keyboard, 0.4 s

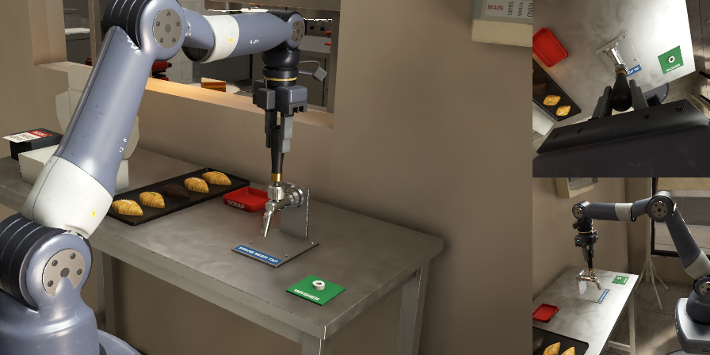R 33 345 1213, 0 100 1, 63 1 -77, 31. Base. Camera 576, 1 33 95, 100 -3 0

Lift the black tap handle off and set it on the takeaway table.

> d1 e26 z11
